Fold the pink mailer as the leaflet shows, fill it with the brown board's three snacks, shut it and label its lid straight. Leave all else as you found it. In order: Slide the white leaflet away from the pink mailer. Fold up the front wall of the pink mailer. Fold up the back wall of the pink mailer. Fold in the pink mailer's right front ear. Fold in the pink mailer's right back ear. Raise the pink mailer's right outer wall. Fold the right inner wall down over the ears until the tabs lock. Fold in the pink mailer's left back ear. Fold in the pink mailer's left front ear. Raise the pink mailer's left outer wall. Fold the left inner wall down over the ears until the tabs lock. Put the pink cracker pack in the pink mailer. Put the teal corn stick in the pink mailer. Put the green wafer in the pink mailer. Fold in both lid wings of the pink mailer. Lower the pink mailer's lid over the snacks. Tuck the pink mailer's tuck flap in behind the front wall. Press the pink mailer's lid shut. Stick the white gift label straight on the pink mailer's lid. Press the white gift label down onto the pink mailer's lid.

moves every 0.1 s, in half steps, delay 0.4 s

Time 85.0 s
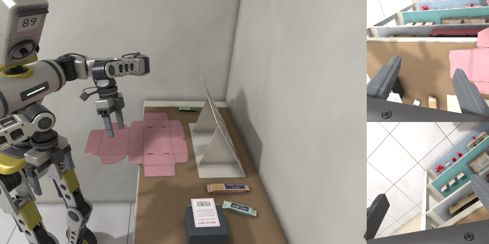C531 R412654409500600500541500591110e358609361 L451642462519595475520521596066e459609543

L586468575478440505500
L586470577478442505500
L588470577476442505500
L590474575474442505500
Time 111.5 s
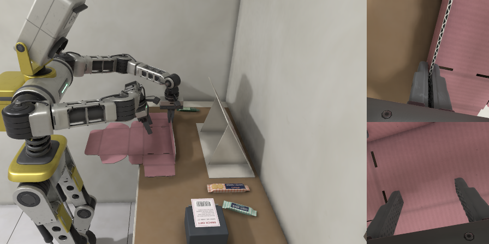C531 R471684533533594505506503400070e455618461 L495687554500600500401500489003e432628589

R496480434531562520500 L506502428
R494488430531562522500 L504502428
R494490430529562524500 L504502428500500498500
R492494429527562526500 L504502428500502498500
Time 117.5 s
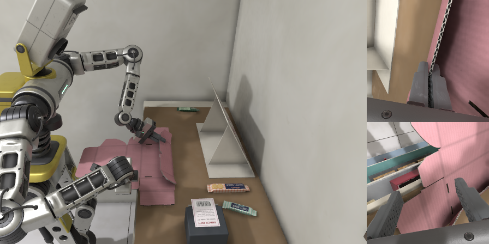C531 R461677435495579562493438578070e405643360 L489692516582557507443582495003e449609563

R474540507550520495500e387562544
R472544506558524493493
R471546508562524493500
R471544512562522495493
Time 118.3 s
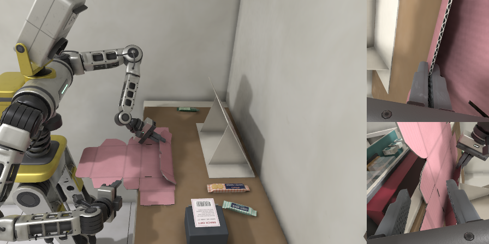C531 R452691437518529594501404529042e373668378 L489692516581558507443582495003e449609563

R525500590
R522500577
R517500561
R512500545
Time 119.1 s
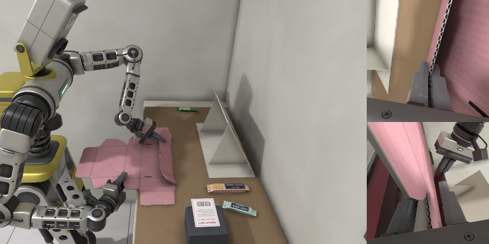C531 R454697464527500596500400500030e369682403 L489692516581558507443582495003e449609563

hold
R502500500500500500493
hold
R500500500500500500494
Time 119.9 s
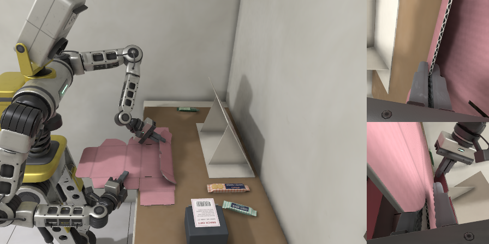C531 R455697465527500596500400500009e370683404 L489692516582557507443582495003e449609563

hold
hold
hold
hold
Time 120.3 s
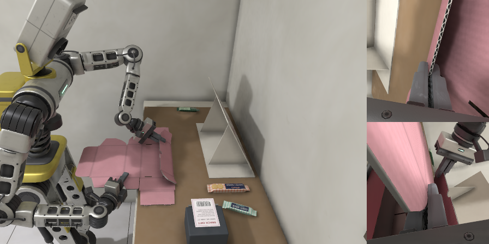C531 R455697465527500596500400500003e370683404 L489692516582557507443582495003e449609563

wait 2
L506502506499500516500e491492522
L510496507498500540500e477484553
L516492509497500558500e473486557
R500500500 L520492509496498566500e477498547
L522494509494498568500e489520525
L524496509494498570500e502538502
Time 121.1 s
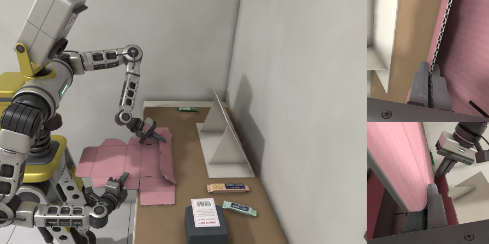C531 R455697465527500596500400500003e370683404 L489691516579561507439579494003e449608564

L524500509494498570500e518544473
L522504507494500564500
L520506505497500556500
L512506505498500538500
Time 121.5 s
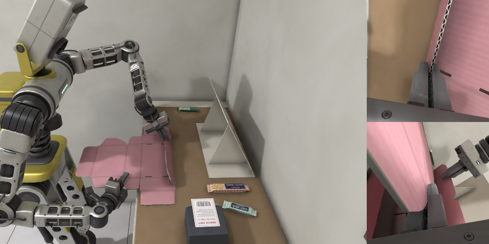C531 R455697466527500596500400500003e370683404 L493689516542591504410542492003e444607574

L504506504499500516500
hold
hold
L500500500500500500500
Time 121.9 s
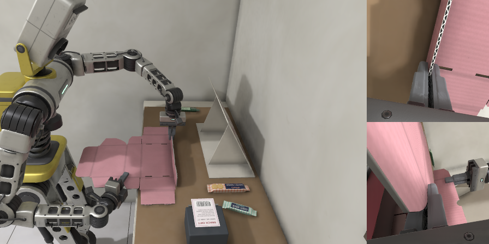C531 R455697466526500596500400500003e370683404 L498688517493600499401493491003e449615564

hold
hold
hold
L500500500500500500521
hold
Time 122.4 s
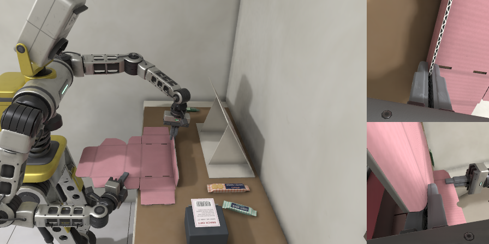C531 R455697466526500596500400500003e370683404 L498688517487599498401487491003e450616561

hold
hold
R500500500500500502500
R500496500500500508500 L502490502
R500494500499500516500 L502478502500502500500
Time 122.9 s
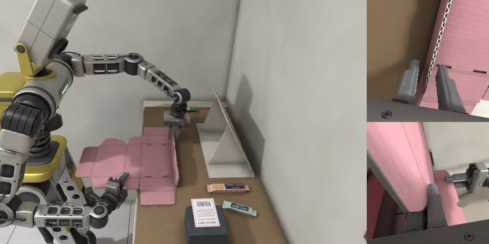C531 R455697465527500596500400500003e370683404 L498688517487599499401487491024e450616561

R500490500499500524500 L506456502
R502486500496500534500 L508440504500498502500
R504482500496500544500 L513440523504476500500
R506478500495500552500 L514452545508452500500
R510478501497500560500 L511466561510436501500
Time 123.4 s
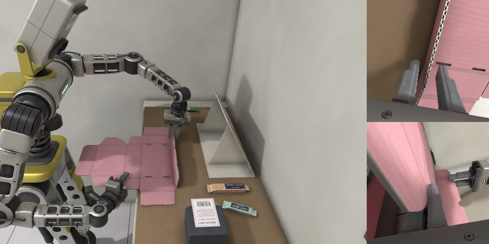C531 R455696465527502596506400500003e370682403 L499685517487599499401487491024e450615561

R514478501496500566500 L506478564510430501500
R518478503494498568500 L500488566510428501500
R520480503494498568500 L496498566510428501500
R522484501496500568500 L494508566510428501500
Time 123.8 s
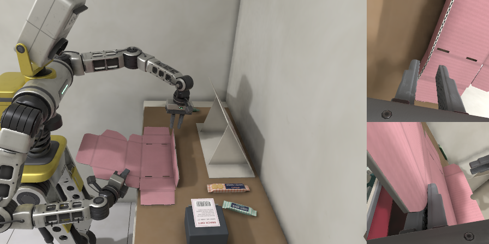C531 R456692465525512596535406503003e372680395 L501673522487599499404487473024e449609563

R524486501496500568500 L494516564508428500500
R526488503494500568500 L497524560510428501500
R526492503494502568500 L499534556510430501500e487506521
R528496502496502566500 L509546549508434498500e495512510
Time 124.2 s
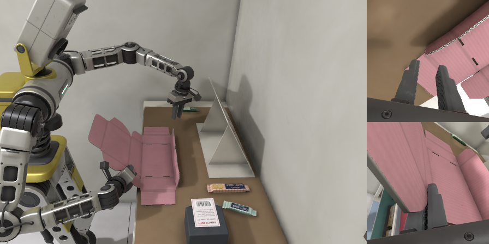C531 R459687466515526595574433507003e384676386 L501670537487599499432490427024e445607571

R528500502494502566500 L516554541508442498500
R528504504494502568500 L513540523506464500500
R526508501494502568500
R524512501494502566500
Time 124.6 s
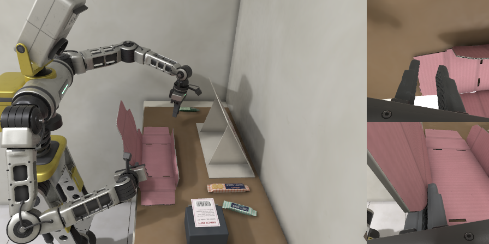C531 R465684466500534594597476508003e400674383 L500675550487599499480496402024e442608578

R522516503495502562500
R520516503495500556500
R516516503495500550500
R510514503496502538500
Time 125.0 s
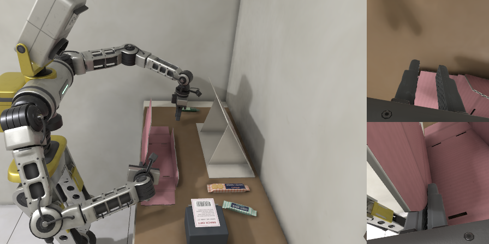C531 R471684467484533593597524508003e414672386 L503683555488599499508500400024e443612577

R506510502499502524500
R502506502499502512500
R500504502500500502500
R492498500503500482500
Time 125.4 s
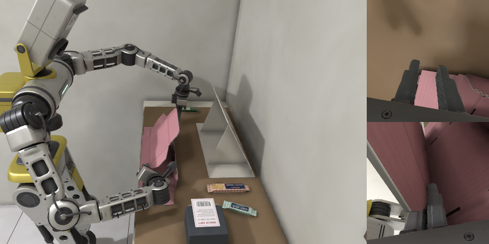C531 R476686467471527592578562507003e424670392 L503683555488599499508500400024e443611577

R484492499504500460500 L500502498
R478488499505500446500 L501514476
R474490499507500440500 L503526448
R474492499507500442500 L504532434
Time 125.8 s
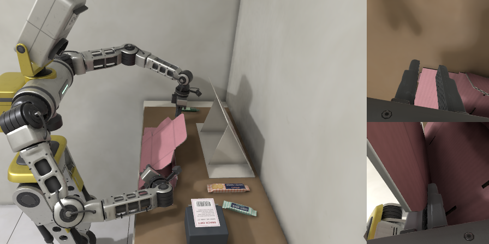C531 R477688467468525592571570505003e426670394 L503683555488599499508500400024e443611577

R476496499505500446500 L504534432
R480500499505500454500 L504534434
R484502499504498464500 L501532438
R492502500503498480500 L502520460
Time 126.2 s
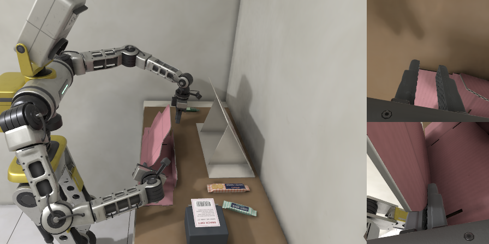C531 R473685467479532593591540507003e418671388 L503686550488599499508500400024e444613574

R498504500500500492500 L503508486
hold
L500500500
hold
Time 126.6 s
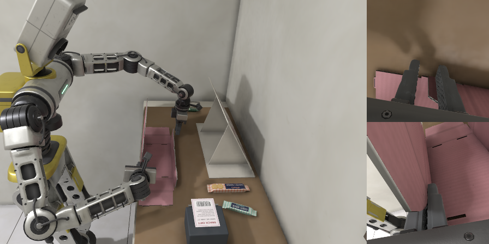C531 R468684466490534593599507508003e409672384 L503693536488599499508500400024e448617566

hold
L498510496500500500476
L492518492
L486514491
L482504497
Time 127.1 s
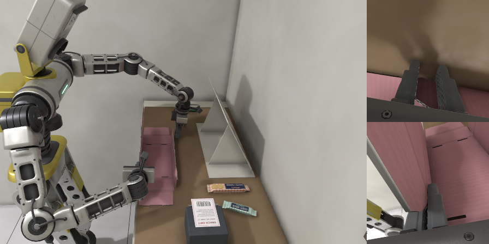C531 R468684466491534593600504508003e408672384 L504694534488599499508500400024e449618565

L476500501
L470500502
L466498498500500498500
L465498490500500496500
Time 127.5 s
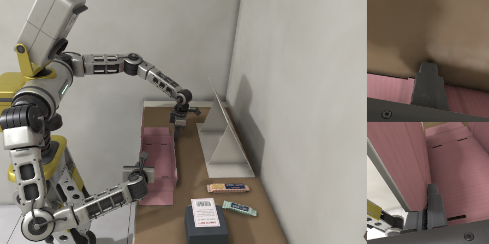C531 R468684466491534593600504508003e408672384 L501696532488599499508500400000e448618565

L467498478500500494500
L472500466500500492500
L474498457501500490500
L477498453501500490500
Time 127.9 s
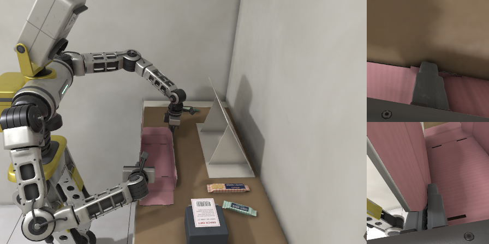C531 R468684466490534593600504509003e408672384 L495696532490599500508500400000e446616571

L483498453500500492500
L492500456500500494500e509490480
L510500461e514494471
L526500467
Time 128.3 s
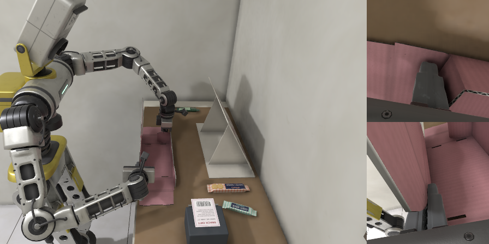C531 R468684466491534593600504509003e408672384 L488695525496600500508500400000e445614574

L530500474
L531500478
L529500482
L523500485
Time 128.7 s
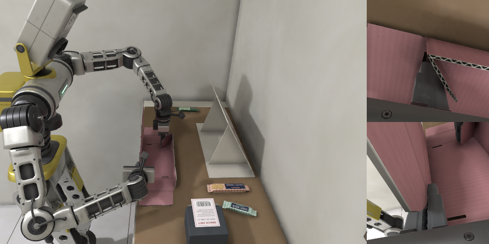C531 R468684466491534593600504508003e408672384 L488695516500600500508500400000e447612569

L515500491
L504500498
L488496505
L475492513
